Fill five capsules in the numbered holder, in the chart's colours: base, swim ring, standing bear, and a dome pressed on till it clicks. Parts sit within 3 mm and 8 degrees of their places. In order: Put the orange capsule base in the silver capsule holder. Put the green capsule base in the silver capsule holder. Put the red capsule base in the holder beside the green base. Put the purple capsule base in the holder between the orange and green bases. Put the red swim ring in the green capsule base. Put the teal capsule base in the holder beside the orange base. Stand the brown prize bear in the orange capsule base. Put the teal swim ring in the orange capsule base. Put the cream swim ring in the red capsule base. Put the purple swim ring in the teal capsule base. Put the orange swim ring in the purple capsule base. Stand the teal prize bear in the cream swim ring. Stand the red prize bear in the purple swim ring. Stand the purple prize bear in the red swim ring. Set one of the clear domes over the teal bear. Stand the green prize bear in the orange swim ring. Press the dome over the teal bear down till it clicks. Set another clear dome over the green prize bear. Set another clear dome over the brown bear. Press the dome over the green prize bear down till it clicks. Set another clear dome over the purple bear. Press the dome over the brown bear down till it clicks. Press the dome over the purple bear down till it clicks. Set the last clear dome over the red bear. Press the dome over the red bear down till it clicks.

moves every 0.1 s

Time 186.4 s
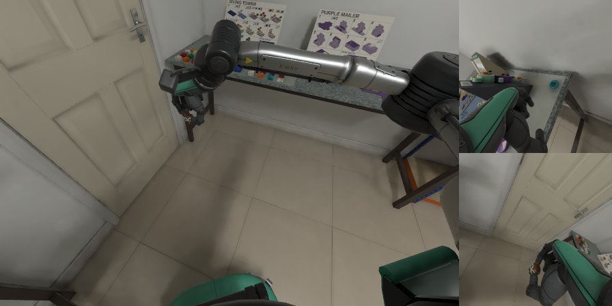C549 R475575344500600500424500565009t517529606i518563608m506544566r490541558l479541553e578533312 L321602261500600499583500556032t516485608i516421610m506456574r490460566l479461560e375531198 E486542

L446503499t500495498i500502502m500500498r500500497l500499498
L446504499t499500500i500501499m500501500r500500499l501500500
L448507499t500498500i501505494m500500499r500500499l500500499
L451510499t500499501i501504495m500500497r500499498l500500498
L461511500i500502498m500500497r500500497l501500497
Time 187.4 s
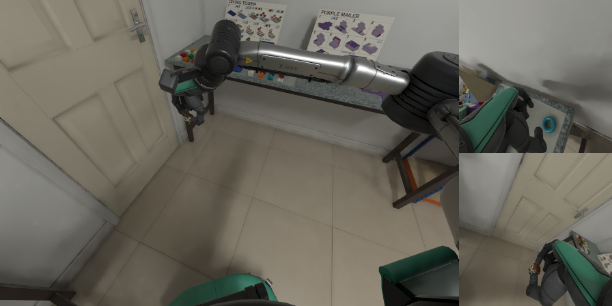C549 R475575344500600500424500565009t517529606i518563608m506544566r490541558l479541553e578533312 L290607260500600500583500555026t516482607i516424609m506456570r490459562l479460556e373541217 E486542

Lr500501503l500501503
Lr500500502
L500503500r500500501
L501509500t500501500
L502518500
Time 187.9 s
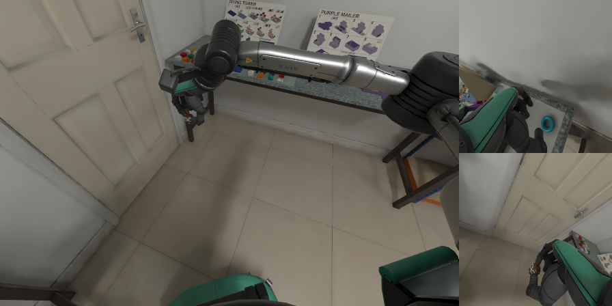C549 R475575344500600500424500565009t517529606i518563608m506544566r490541558l479541553e578533312 L290610260500600500583500555030t516484607i516422607m506456574r490460566l478461559e374541217 E486542

L502526499
L502528499
L502524499
L501519500
L500516500
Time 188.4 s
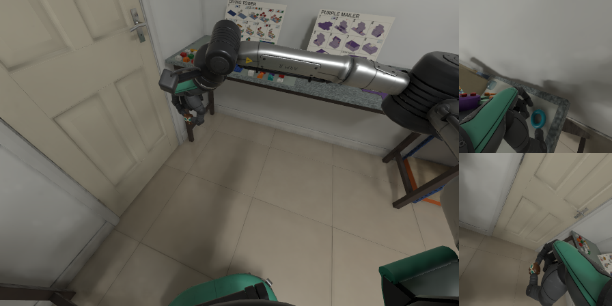C549 R475575344500600500424500565009t517529606i518563608m506544566r490541558l479541553e578533312 L291622260500600500583500555030t516484607i516422607m506456574r490460566l478461559e374545220 E486542

L500511500e501502507
L500505499
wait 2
L500501500
Lt501495499i501505500
hold
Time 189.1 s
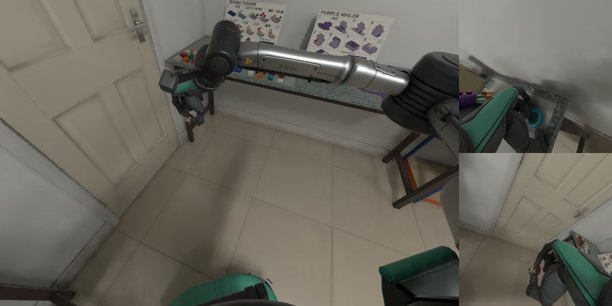C549 R475575344500600500424500565009t517529606i518563608m506544566r490541558l479541553e577533312 L291624260500600500583500555029t516484607i516422607m506456574r490460566l478461559e374546222 E486542

hold
Lt500496500i500505500
hold
Li500504500
Lt500502500i500501500
Lt500499499i500503499m500500497r500500498l501500498
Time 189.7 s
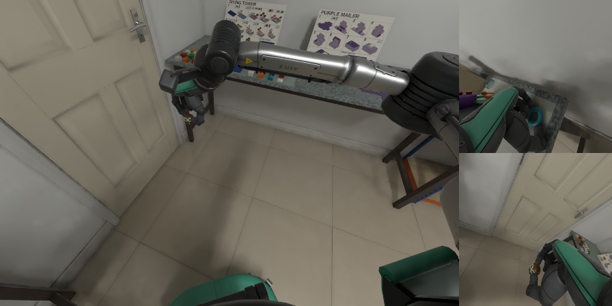C549 R475575344500600500424500565009t517529606i518563608m506544566r490541558l479541553e578533312 L291624260500600500583500555022t516479606i517428607m506456574r490460566l478461559e375546222 E486542

L500495500r500500497
L500485500t500496499i500503499m500500497l501499497
L501470500i500504500m500500497r500500497
L503455501m500500497r500500497l500500498
L510453503500502500500m500500497l500500498
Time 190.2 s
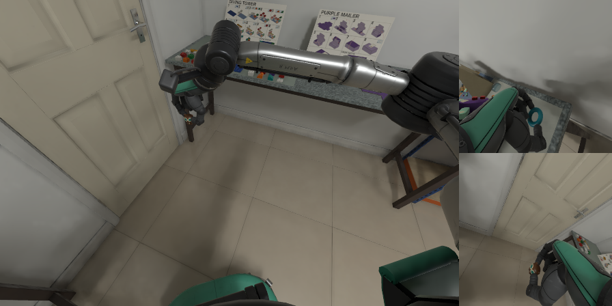C549 R475575344500600500424500565009t517529606i518563608m506544566r490541558l479541553e578533312 L292611260499600500583501555020t516478606i517429608m506456569r490460561l479460556e374542217 E486542

L520463507500506500500m500500497r500499497l500500498
L532478513500511500500
L542491517500515499500i501504498m500499498l500499498
L549498520500518499500
L552500522500519499500
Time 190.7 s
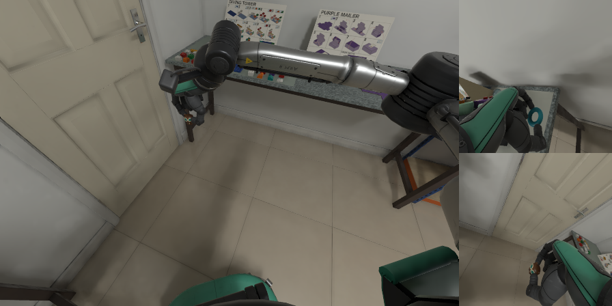C549 R475575344500600500424500565009t517529606i518563608m506544566r490541558l479541553e578533312 L311603268499600500594501535020t517478606i517429607m506455566r490459559l478459553e374534204 E486542

L554500523500519499500
L555501522500519499500
L555501522500519499500
L555501522500519499500
L555501523500518499500
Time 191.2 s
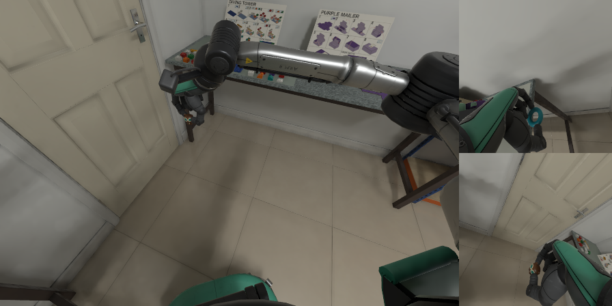C549 R475575344500600500424500565009t517529606i518563608m506544566r490541558l479541553e578533312 L339603279500600500600500502020t517478606i517429607m506455566r490459559l478459553e375531197 E486542

L555501522500518500500
L555500522500519500500
L554500522500519499500
L554501522500518499500
L554501522500518499500
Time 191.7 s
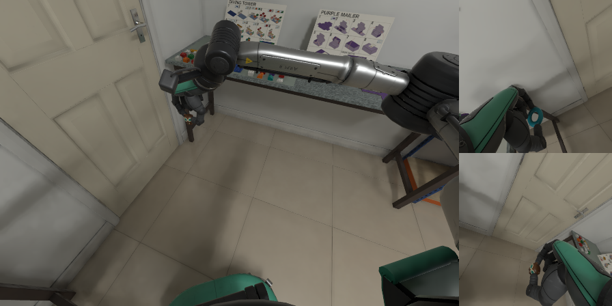C549 R475575344500600500424500565009t517529606i518563608m506544566r490541558l479541553e578533312 L363603289500600500596500474020t517478606i517429607m506455566r490459559l478459553e375532200 E486542

L554500522500519500500
L554500522500519500500
L554500522500518500500
L554501522500518499500e498512527
L554500522500519499500
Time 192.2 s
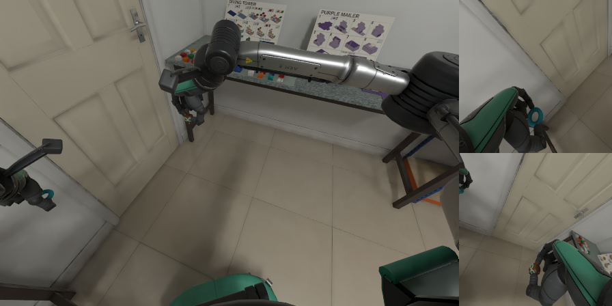C549 R475575344500600500424500565009t517529606i518563608m506544566r490541558l479541553e578533312 L391604300500600500583500444020t517478606i517429607m506455566r490459559l478459553e373538211 E486542

L554499523500519500500
L555500522500518500500
L554500522500518500500
L554500522500518499500
L554500522500519499500e510511538
